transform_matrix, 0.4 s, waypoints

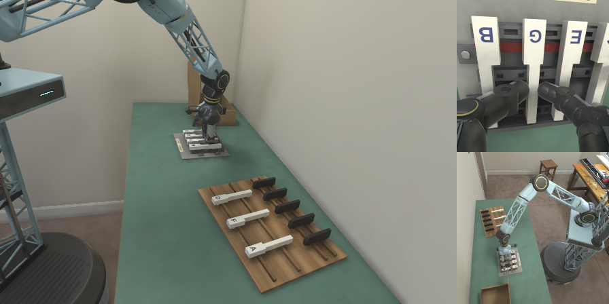R 637 442 48, -11 16 -98, -47 86 19, 9, tips 0 -17 175, 30 106 172, 0 16 178, -30 96 176. Base. Camera 879 -593 555, -12 87 -47, 98 18 10
matrix: -0.877 -0.469 -0.106 0.637 -0.481 0.862 0.162 0.442 0.016 0.193 -0.981 0.048; gripper: 0.009; thumb: 0.000 -0.017 0.175; index: 0.030 0.106 0.172; middle: 0.000 0.016 0.178; ring: -0.030 0.096 0.176
base: 0.000 0.000 0.000

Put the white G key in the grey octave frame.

matrix: -0.878 -0.465 -0.110 0.637 -0.478 0.864 0.159 0.441 0.021 0.192 -0.981 0.086; gripper: 0.014; thumb: 0.000 -0.020 0.175; index: 0.030 0.109 0.169; middle: 0.000 0.019 0.178; ring: -0.030 0.102 0.173
